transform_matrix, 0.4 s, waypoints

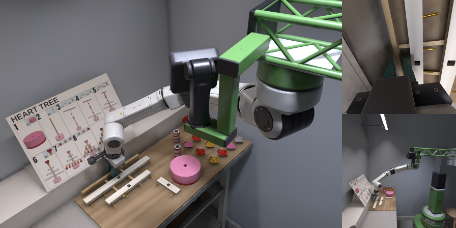R 932 75 43, 27 -4 -96, -95 13 -28, 22. Base. Camera 169 640 962, 50 -64 -58, -81 -59 -4
matrix: -0.139 -0.952 0.273 0.932 -0.990 0.134 -0.039 0.075 0.000 -0.275 -0.961 0.043; gripper: 0.022
base: 0.000 0.000 0.000

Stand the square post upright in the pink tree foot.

matrix: -0.140 -0.951 0.277 0.935 -0.990 0.135 -0.036 0.074 -0.003 -0.279 -0.960 0.031
